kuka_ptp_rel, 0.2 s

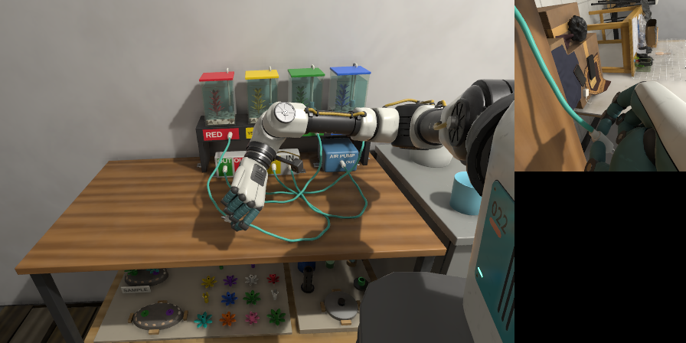R joints 7 69 119 112 -64 -110, 439 -273 59, 60 30 -74, -45 89 0, 2, tips 19 35 106, 20 57 108, 7 46 62, -11 44 55, -22 42 50. Torso joints 247. Base. Camera 227 214 466, 25 -84 -48, -96 -26 -4

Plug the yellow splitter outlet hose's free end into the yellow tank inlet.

PTP_REL {A1 1.08, A2 -1.83, A3 -0.85, A4 -1.16, A5 -1.91, A6 0.45}
GRIP(0.0)
SET_base({forward -39.4, left 9.6, turn_left -3.21})
